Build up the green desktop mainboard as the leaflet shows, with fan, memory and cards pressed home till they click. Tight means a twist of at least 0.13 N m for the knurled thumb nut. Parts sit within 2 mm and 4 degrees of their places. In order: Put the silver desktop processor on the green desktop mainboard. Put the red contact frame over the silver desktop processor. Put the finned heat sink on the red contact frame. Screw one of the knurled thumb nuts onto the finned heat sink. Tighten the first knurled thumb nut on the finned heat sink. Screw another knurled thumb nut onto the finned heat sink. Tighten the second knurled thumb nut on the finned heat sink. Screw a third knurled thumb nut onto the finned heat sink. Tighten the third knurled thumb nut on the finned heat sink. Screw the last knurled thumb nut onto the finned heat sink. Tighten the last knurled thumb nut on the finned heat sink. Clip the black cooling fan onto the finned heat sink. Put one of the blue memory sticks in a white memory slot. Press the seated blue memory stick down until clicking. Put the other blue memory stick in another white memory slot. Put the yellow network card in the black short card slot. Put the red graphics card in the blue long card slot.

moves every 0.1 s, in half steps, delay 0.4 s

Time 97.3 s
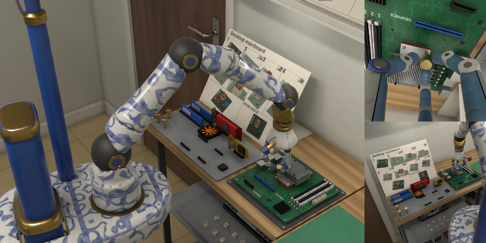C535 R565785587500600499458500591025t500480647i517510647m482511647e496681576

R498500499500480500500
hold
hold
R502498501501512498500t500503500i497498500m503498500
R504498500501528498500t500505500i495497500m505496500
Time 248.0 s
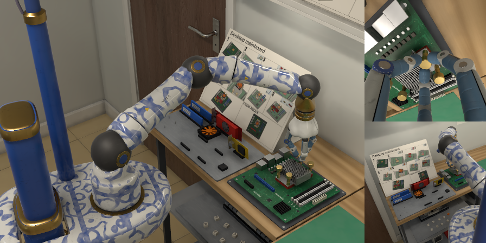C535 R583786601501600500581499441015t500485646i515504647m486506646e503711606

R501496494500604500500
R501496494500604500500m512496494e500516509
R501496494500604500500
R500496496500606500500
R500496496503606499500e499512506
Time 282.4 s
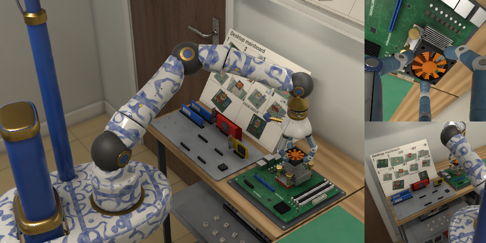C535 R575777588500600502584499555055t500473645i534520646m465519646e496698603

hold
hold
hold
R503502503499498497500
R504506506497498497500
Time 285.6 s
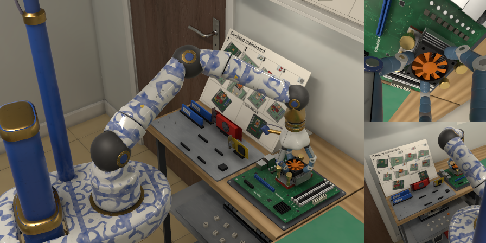C535 R575787589503600500583497556055t500474645i534520646m465520646e497702606

R500528500
R504502502500500500500
R502502501499500502500
hold
hold
hold
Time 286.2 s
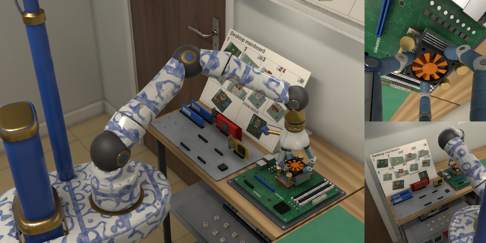C535 R575787589504600500583497556055t500474644i534520645m465520646e497702606

hold
R500502500
R500498500
R500496500
hold
R500496500
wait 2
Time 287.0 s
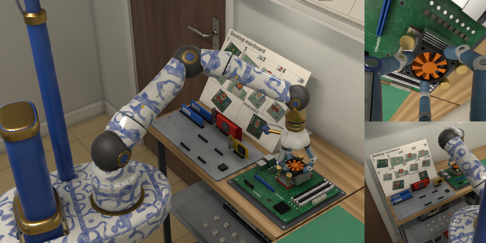C535 R575787589503600500583498556055t500473644i534519646m465519646e497701605

R500498500
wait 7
R500500500t500516494i476487492m524487492
Rt500505499i493496499m507496499
Rt500499500i501500500m499500500
Rt500499500i501500500m499500500
Rt500499500i501501500m499501500
Rt500498500i501501500m499501500
Rt500492500i504503500m496503500
Rt500487501i504504500m496503500
Rt500490501i503502500m498502500
Ri500500501m501500500
Ri498499501m503499500
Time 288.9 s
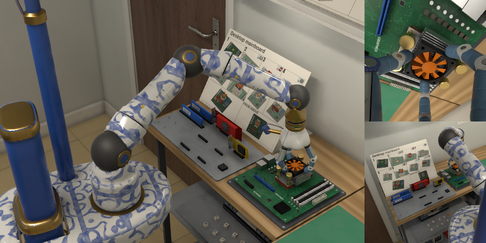C535 R575787589503600500583498556062t500469645i537520646m462520647e497701605

Rt500499500i497499500m503499500
hold
Ri498499500
hold
R500492500t500503500i497499500m503498500
R500466500t500508500i493496500m508496500
R497442501t500511500i490494500m511494500
R492430507503500499500t500511500i501501500m499501500
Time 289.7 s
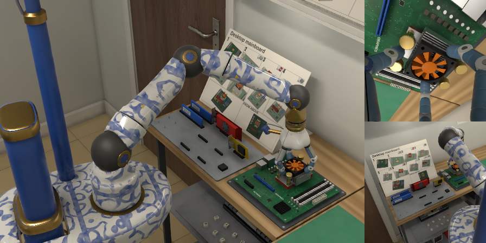C535 R575787589503600500583498556071t500457646i538522646m462522647e497701605

R483434519507500494500t500511500
R465462539515500487500t500511500e439450508
R447488555524500480500t500504498i486492497m515492497e424442508
R446500557531500479500t500501500i497498500m503498500e425436491
R451502550533500480500t500502501i495497500m505497500e439438475
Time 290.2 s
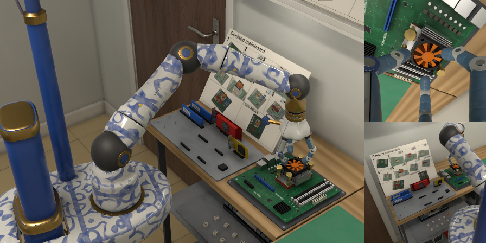C535 R575776590504600501583497556053t500468646i531518647m470518647e494696604

R455502546532498482500t500502501i495497501m505497501e449444462
R455502546532498482500i490494500m510494500e461452454
R456502544535498485500t500501500i490494500m509494500e471460452
R456500544536498488500t500513495i486492494m514492494e483468455
R455502546536496488500t500501500i499499500m502499500e490476463
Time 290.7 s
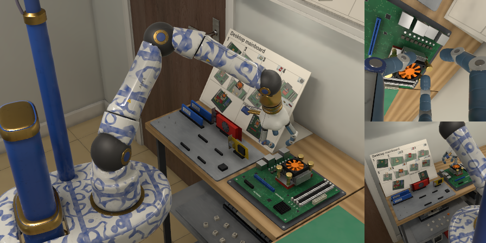C535 R563771604521595523580470552045t500477646i529517646m471517646e476680602

R453502551537496490500t500503499i495497498m505497498e496486474
R448502558537494495500t500493503i503502503m496502503e500496489
R442502566533492499500
R438502575523492508500m497502502
R435502581512490516500t500499500
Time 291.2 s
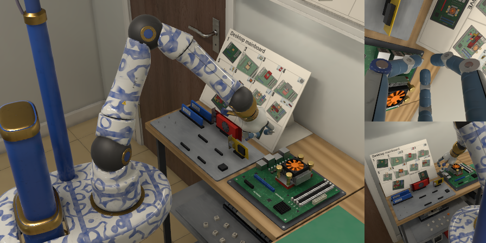C535 R552772617533578553572443539017t500485644i515509644m485508644e469670590

R432502583504490521500
R434502580495490522500
R441502572481492522500
R449500565471494520500e464498517
R456498559467496516500e464504528
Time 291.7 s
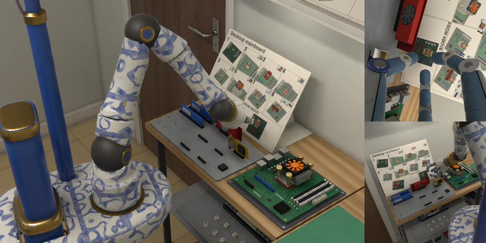C535 R535772637526564572573438529026t500479647i518510647m482510647e467669590

R458500554463496514500e465512539
R462502551464498512500e464522552
R464504552463500510500
R461506553462500507500
R459508552463500505500
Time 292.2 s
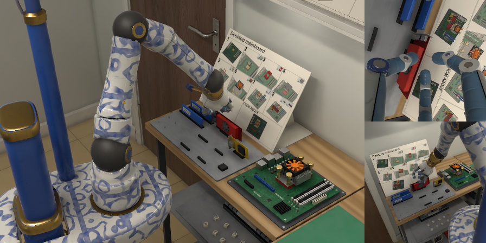C535 R519773656509580559580459543026t500479646i518511647m482510647e458668594

R458514554461500504500
R460520555463500503500
R463528549469500501500
R468532536476500500500
R481532522485500500500e491546535
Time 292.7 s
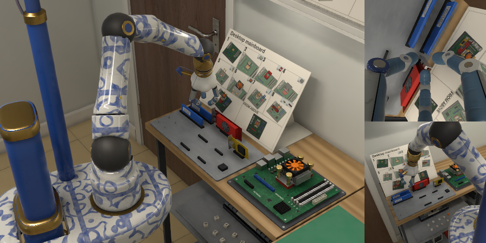C535 R508775669501596527582484555026t500479646i518511647m482510647e448677610

R491528511
R496514505
R500502500500500500500
hold
R500500500
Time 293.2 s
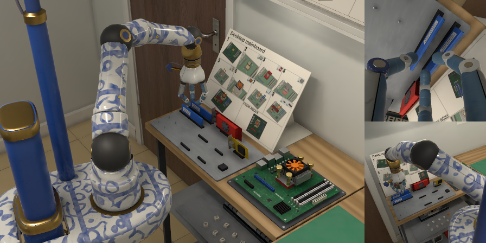C535 R499782680500600500582500557026t500479646i518511647m482510647e444693625

R500502500498500504500
R504514502492500512500
R507526503487500520500
R505534502490500517500
R503534499496500509500
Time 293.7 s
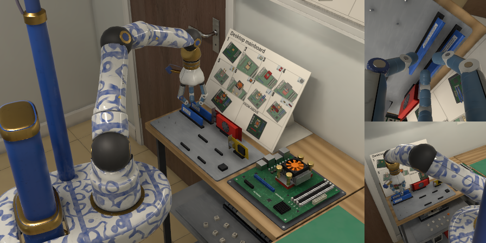C535 R499784680500600500582500557026t500479646i518511647m482510647e444695626

R501526498
R500518500
R500510500
R500502500
hold
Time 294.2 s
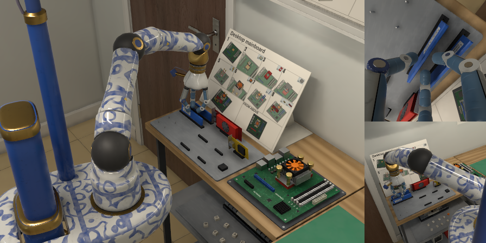C535 R499791680488599492582514556026t500479646i518511647m482510647e452703630

hold
R500498500t500503500i497498500m503498500
R500498500499500502500t500505500i496497500m505497500
R500498500i496497500
Rt500505500i495497500m505497500
Rt500505500i495497500m505497500
Rt500505500i495497500m505497500
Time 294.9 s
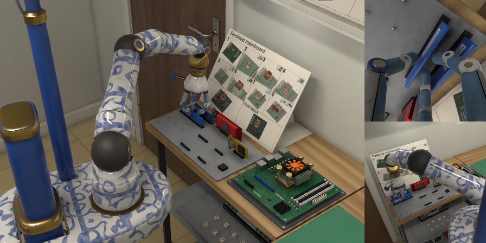C535 R499793680488599492582514556025t500480646i517510647m482510647e453704631

Rt500499500i495497500m505497500
Ri500500499m506496499
Rt500500499m506496499
Rt500514494i485491491m515491490
R500496500t500525486i472484479m526484477
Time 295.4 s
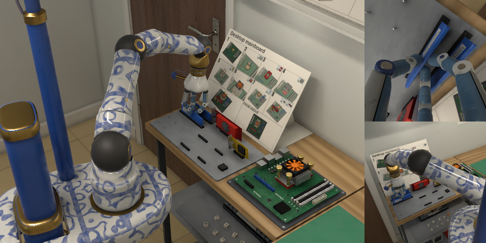C535 R499793680487599492581515556010t500486647i511506647m489506648e453704631

R500486500t500532478i465480467m533480464
R501472498500498500500t500530479m532480466
R502460496502494501500i468480469
R506450492503490499500
R516444479503484499500e497472483
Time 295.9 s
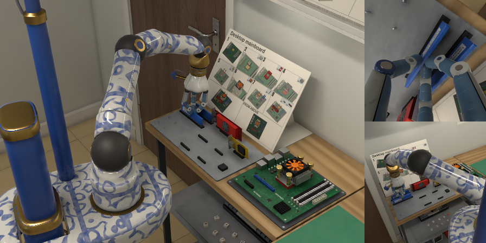C535 R499793680487599492581515556002t500487646i506504645m495504646e453704631

R526444466503480499500e503468479
R540452450502478501500e512462473
R553462436503476499500e520462470
R560472426503472499500e521464468
R559480423503470499500e525468469
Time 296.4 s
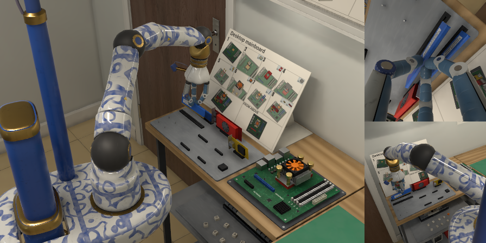C535 R501782678488599493577514562001t500488646i505504645m495504646e452698628

R560484424503470499500e526472470
R563488423503468499500e529478469
R563490423503468499500e531480470
R561492422503466499500e531482470
R561494422503466497500e531484470
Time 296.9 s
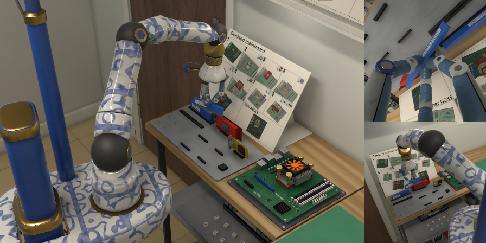C535 R515772661491599494559511580001t500488646i505504645m495504646e457688619

R564494421503466497500
R564496421502466496500
R561496422502466496500
R560496424502466496500
R563498423501466498500e538500473
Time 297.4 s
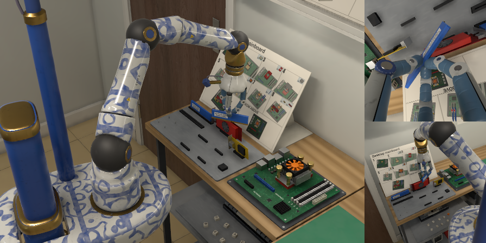C535 R532770640493600495532507594001t500488646i505504645m495504646e466682610

R563498423501466498500e540504474
R563498423502466496500e542504470
R561500422502466496500e543506469
R561500422502468496500e545510468
R563502423502470496500e546512466
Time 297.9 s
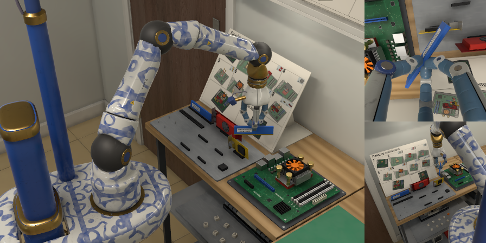C535 R550769618497600496500504600001t500488646i505504645m495504646e477680602

R563502423502470496500e547516464
R561502422502470496500e547520464
R561504422500472496500e548522462
R560508424499476497500e548526460
R555514431499478497500e548530462
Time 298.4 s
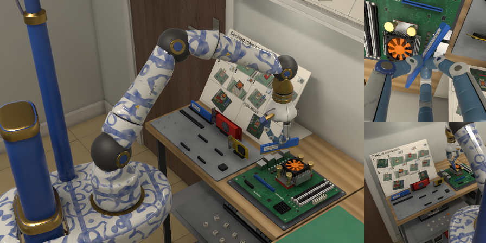C535 R567769597500600497469503595001t500488646i505504645m495504646e489683593

R538534454501484498500e535530476
R519552478501492498500
R506556492
R501548498
R500538500
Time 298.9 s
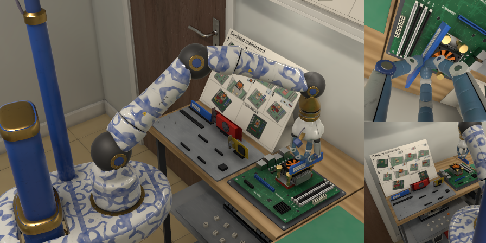C535 R583771576502600498447503584001t500488646i505504645m495504646e503690582

R500528500
R498516499
R498504499
hold
hold
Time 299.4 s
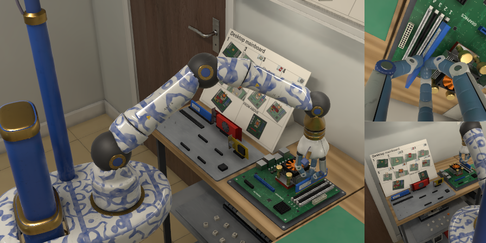C535 R586784573503600498443503582001t500488646i505504645m495504646e507696581

hold
R503502499
R507506499499500502500
R507508499
R503508499
R500506500
